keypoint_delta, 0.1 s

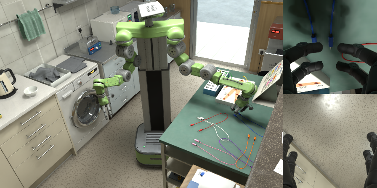R -381 1199 1505, 3 100 2, 40 0 -92, 126, tips 18 -74 147, 18 74 147, -18 74 147, -18 -74 147. L 605 1253 1469, -13 96 24, -88 0 -47, 22, tips 18 19 131, 18 -19 131, -18 -19 131, -18 19 131. Base. Camera 2111, -5 57 82, 100 9 0

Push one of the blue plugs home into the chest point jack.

R500500500500500500500500500t500500500i500500500m500500500r500500500 L500501500505500500497499497t500500500i500500500m500500500r500500500 B500500500
